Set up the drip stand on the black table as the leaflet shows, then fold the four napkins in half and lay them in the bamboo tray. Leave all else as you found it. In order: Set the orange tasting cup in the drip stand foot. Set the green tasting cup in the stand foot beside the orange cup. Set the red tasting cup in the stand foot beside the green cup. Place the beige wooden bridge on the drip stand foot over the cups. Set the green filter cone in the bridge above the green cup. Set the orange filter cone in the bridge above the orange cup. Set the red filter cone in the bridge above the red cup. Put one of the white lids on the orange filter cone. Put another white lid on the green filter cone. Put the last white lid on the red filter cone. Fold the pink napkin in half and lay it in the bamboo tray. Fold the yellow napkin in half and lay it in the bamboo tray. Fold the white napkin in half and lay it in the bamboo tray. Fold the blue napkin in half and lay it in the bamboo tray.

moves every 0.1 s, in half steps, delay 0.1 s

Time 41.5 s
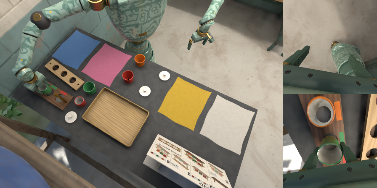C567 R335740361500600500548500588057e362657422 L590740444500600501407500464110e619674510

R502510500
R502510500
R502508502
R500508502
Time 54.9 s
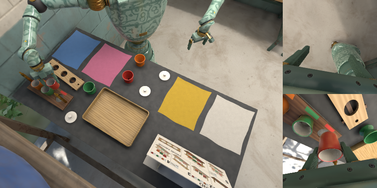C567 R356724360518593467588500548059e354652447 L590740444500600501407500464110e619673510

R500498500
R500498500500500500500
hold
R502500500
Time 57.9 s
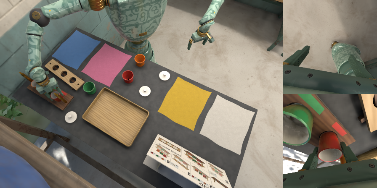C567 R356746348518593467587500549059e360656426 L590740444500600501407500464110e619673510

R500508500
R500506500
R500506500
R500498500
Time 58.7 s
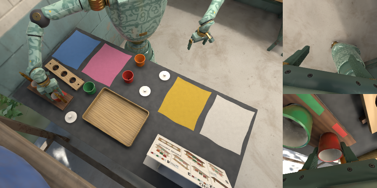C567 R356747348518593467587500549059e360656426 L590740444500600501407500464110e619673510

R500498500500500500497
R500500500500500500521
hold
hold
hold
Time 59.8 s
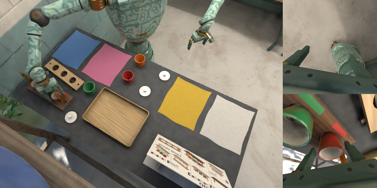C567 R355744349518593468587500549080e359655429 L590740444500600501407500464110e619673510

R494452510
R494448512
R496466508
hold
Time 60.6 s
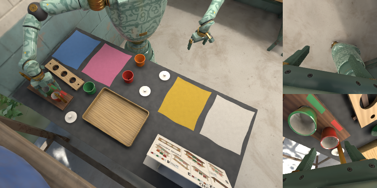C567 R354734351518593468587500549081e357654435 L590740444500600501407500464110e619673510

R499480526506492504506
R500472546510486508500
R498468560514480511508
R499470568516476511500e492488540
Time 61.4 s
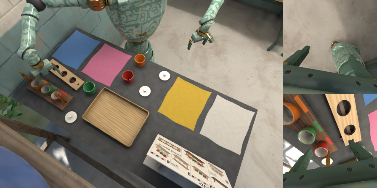C567 R354725377510599489570501571106e354648451 L590740444500600501407500464110e619673510

R501522572512484512503
R501526566510484510500
R500532562510486510500
R500528550508490508500
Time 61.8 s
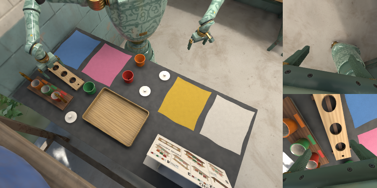C567 R354730390503600497562501578109e354644458 L590740444500600501407500464110e619673510

R499522534504492504500
R499512516502496502500
R500504506
hold
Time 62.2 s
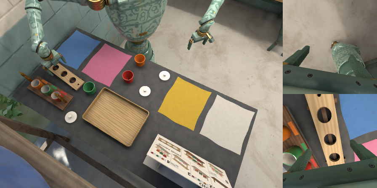C567 R354734396500600500558500581109e354643459 L590740444500600501407500464110e619673510

hold
R500510500
R502522500e500512492
R502532500e500516488
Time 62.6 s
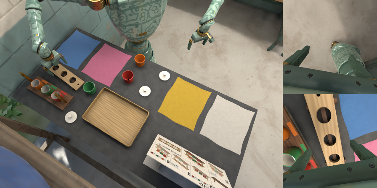C567 R354738396500600500558500581109e354644458 L590740444500600501407500464110e619673510

R502542498e499516482
R502546500e499516478
R500546502e499518480
R500546500
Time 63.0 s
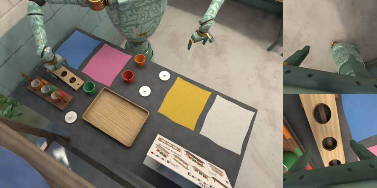C567 R354747396500600500558500581109e353648454 L590740444500600501407500464110e619673510

R500544500
R500536500
R500524500
R498512500
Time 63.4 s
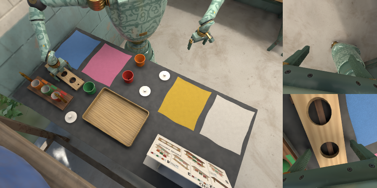C567 R354755396500600500558500581109e354651449 L590740444500600501407500464110e619673510

hold
hold
hold
R500498502500500500492
hold
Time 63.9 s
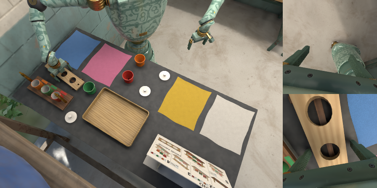C567 R354755396500600500558500581103e354651449 L590740444500600501407500464110e619673510

R500500500500500500492
hold
R500498500500500500492
hold
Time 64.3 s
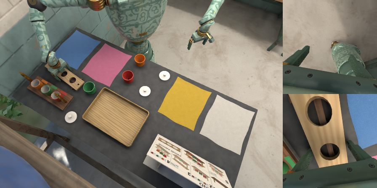C567 R354755396500600500558500581087e354651449 L590740444500600501407500464110e619673510

R500500500500500500492
hold
R500500500500500500492
hold
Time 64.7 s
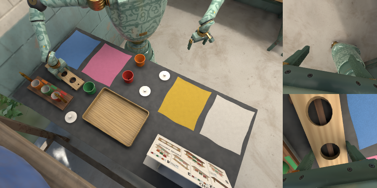C567 R354755396500600500558500581079e354651449 L590740444500600501407500464110e619673510

R500500500500500500492
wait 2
R500486500
R500470500
R502452502
R500438502498500500500e498486540
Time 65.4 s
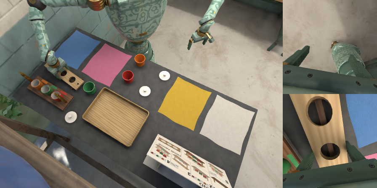C567 R354751396500600500558500581079e354649452 L590740444500600501407500464110e619673510

R498434498
R498436496500498498500
R496438490502496500500
R493438484500496500500
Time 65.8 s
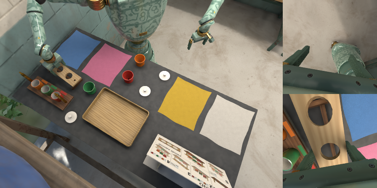C567 R354737395500600500558500582079e354644458 L590740444500600501407500464110e619673510

R491440480500496500500
R487442478500496500500
R485446475500494500500e502494492
R483448467500492500500e501498486
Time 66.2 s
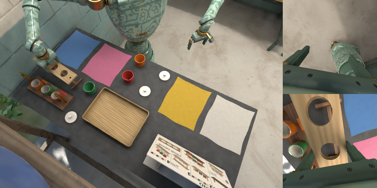C567 R351723391500600500555500584079e354642458 L590740444500600501407500464110e619673510

R480452461500494500500e501500474
R478460457500494500500
R474474453500494500500
R470486447
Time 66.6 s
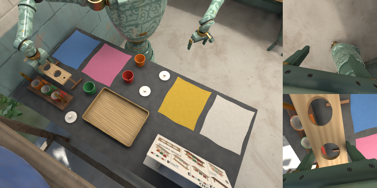C567 R347714382501600500550500587079e354642450 L590740444500600501407500464110e619673510

R470494443498498502500
R470498445
R470502445
R472508447
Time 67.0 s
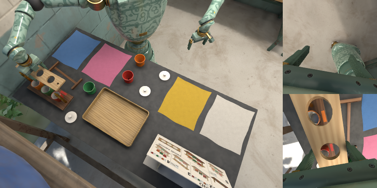C567 R340713369500600500549500587079e356646437 L590740444500600501407500464110e619673510

R476512457
R485514471
R492508488
hold
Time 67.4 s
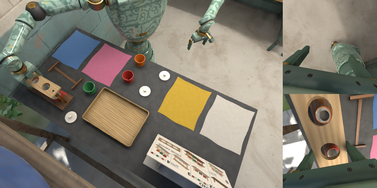C567 R336716361500600500549500587079e359650429 L590740444500600501407500464110e619673510

R500498502500500500500
R500498500
hold
hold
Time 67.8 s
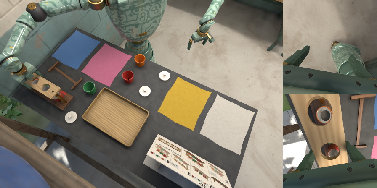C567 R335716361500600500549500587079e359650429 L590740444500600501407500464110e619673510

hold
R500502500
R500508500
R500510500
R500508500
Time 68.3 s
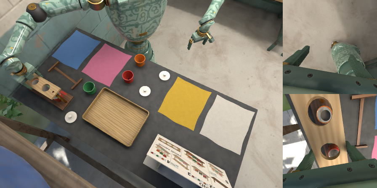C567 R335717361500600500549500587079e359650429 L590740444500600501407500464110e619674510

R500506500
R500506500
R500506502
R500506502
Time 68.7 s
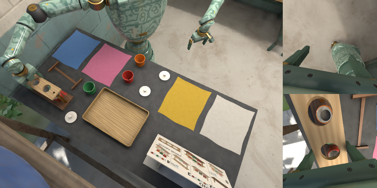C567 R335719361500600500549500587079e359651428 L590740444500600501407500464110e619674510

R500506500
R500506500
R500506502
R500506502
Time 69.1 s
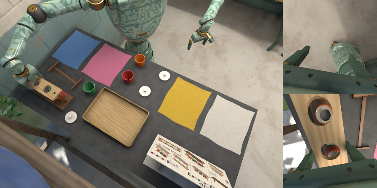C567 R335721361500600500549500587079e359651428 L590740444500600501407500464110e619673510

R500506500
R500506500
R500508500
R500508500
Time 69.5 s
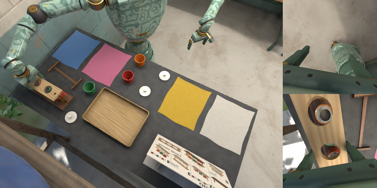C567 R335723361500600500549500587079e359652427 L590740444500600501407500464110e619673510

R500506502
R500506502500498500500
R500510500
R500498500
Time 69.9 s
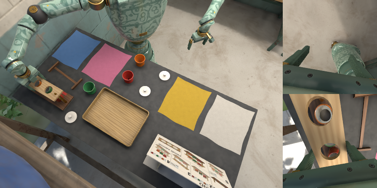C567 R335724361500600500549500587079e360652427 L591740445500600501407500464110e619673510

hold
hold
hold
hold
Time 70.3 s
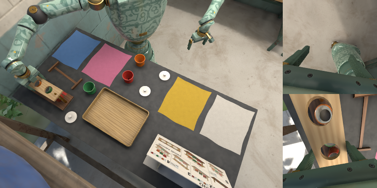C567 R335724361500600500549500587079e359652427 L590740444500600501407500464110e619674510

hold
R500500500500500500522
hold
hold
hold
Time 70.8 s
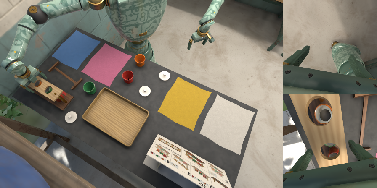C567 R335724361500600500549500587101e360652427 L590740444500600501407500464110e619673510

hold
hold
R500490502
R500482502
R500472502
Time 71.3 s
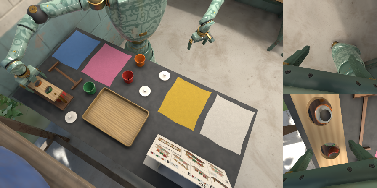C567 R335722361500600500549500587101e359651428 L590740444500600501407500464110e619673510

R500462502
R500452500
R500452500
R500470502
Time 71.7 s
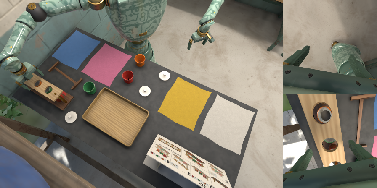C567 R335712361500600500549500587101e359649429 L590740444500600501407500464110e619674510

R500490502
R500498500
hold
R502498502
R516494507
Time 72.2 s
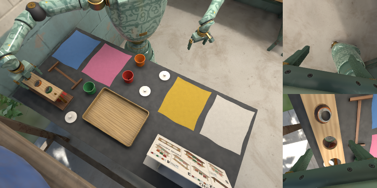C567 R335711361500600500549500587101e359649430 L590740444500600501407500464110e619674510

R532488511500498500503
R553484516
R569482521
R577484523
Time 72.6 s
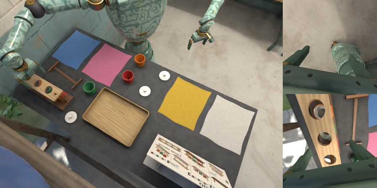C567 R344708364499600500548500588104e357645436 L590740444500600501407500464110e619674510

R579488519
R581494513e496502512
R582500509
R584506507
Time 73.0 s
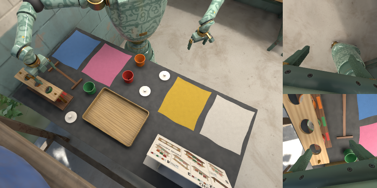C567 R362706367499600499548501588104e356645439 L590740444500600501407500464110e619673510

R582510505
R580514501
R578518499
R580522497
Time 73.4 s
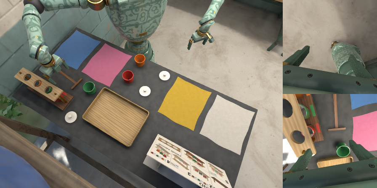C567 R382710367499600500548501588104e357646435 L590740444500600501407500464110e619673510

R578524497
R574530497
R570538497502498500504
R558550498
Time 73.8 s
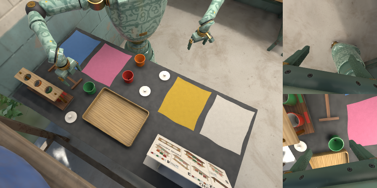C567 R397716367499600500548500588104e360651426 L590740444500600501407500464110e619673510

R546560496500500498500
R532554499
R518540499
R508520500
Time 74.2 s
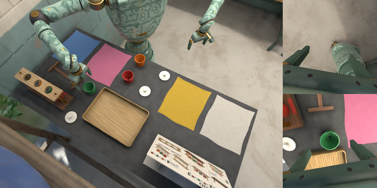C567 R406727366500600501548499588108e363655421 L590740444500600501407500464110e619673510

hold
hold
hold
hold
R498508500
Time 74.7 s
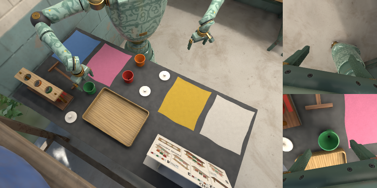C567 R407729366500600500548500588108e363656421 L590740444500600501407500464110e619673510

R498520500
R498530498
R496538498
R496542500498500502500
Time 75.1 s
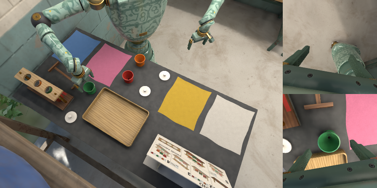C567 R406734366500600500548499588108e363657419 L590740444500600501407500464110e619673510

R500542500
R500542500
R500540500
R500532500
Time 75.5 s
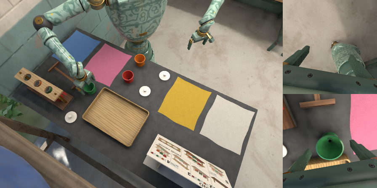C567 R406744366499600500548500588108e365661417 L590740444500600501407500464110e619673510

R498522500
R500510502
hold
R500500500
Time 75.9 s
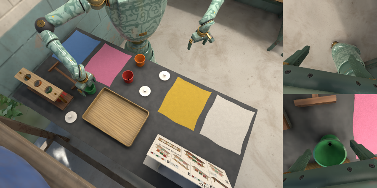C567 R406748366499600500547501588108e365662417 L590740444500600501407500464110e619673510

hold
R500500500500502500497
R500498502500502500497
R500498502500500500497
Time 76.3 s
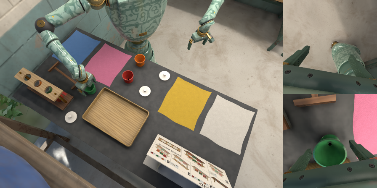C567 R406748366499600500548501588105e365662417 L590740444500600501407500464110e619673510

hold
R500500500500500500497
hold
R500498500500500500497
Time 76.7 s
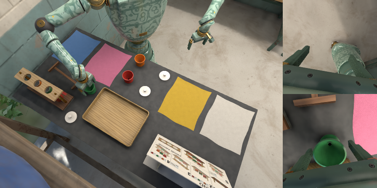C567 R406748366499600500548501588099e366662417 L590740444500600501407500464110e619673510

hold
R500500500500500500497
hold
R500500502500500500497
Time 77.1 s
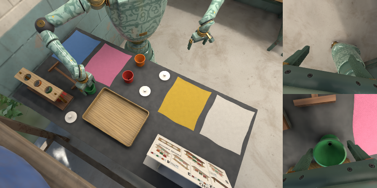C567 R406748365499600500548501588093e366662417 L590740444500600501407500464110e619673510

hold
R498498500500500500497
hold
R500498500500500500497
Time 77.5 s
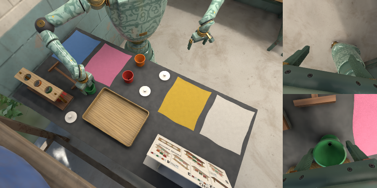C567 R406748366499600500548500588087e365662417 L590740444500600501407500464110e619673510

hold
R500500500500500500497
hold
R500500502500500500497
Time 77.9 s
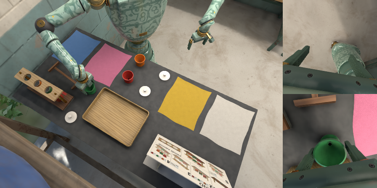C567 R406748365499600500548500588081e366662417 L590740444500600501407500464110e619673510

hold
R500498500500500500497
hold
R500500500500500500497
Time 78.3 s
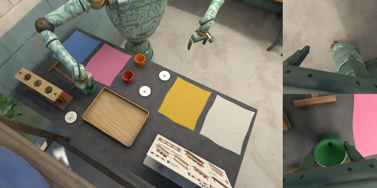C567 R406748366499600500548500588076e366662417 L590740444500600501407500464110e619673510

hold
R500498500500500500497
R500498500500500500497
R500500500500500500497
R500500502500500500497
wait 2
R500498500500500500497
R500498500500500500497
R500500500500500500497
R500500502500500500497
R500496502
R500484500
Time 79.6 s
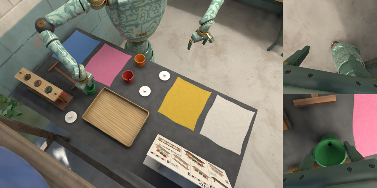C567 R406748366499600500548500588076e365662417 L590740444500600501407500464110e619673510

R500466500
R500446502500500498497
R498432502500500498497
R496426502500498500497
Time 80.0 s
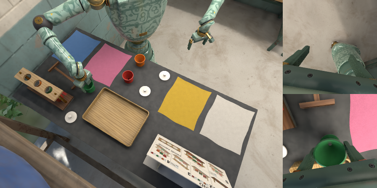C567 R406737366500600500548500588076e363658419 L590740444500600501407500464110e619673510

R492428502
R482432503
R472434505
R462438508
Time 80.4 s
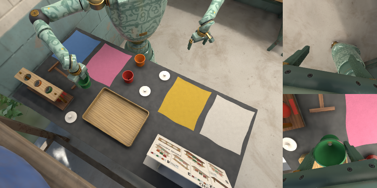C567 R401720366500600500547500588076e361652424 L590740444500600501407500464110e619673510

R454444510
R450448508e483482537
R444452508e487488535
R440460506
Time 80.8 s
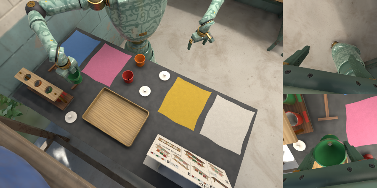C567 R391710368500600500547500588076e358648432 L590740444500600501407500464110e619674510

R436466507500502500500
R434470505
R432474503
R430478501
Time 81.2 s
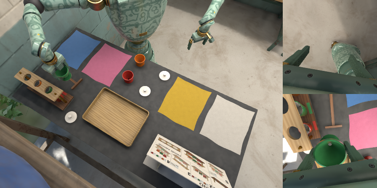C567 R376703369500600500548500588076e356645439 L590740444500600501407500464110e619673510

R430482501
R430486499
R428488495
R429494489
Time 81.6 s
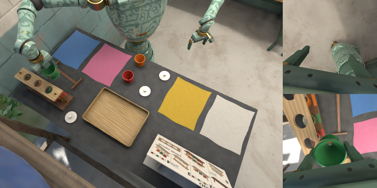C567 R361700369501600500548500588076e356643441 L590740444500600501407500464110e619673510

R429498487e502510488
R429502483
R429506479
R435512475
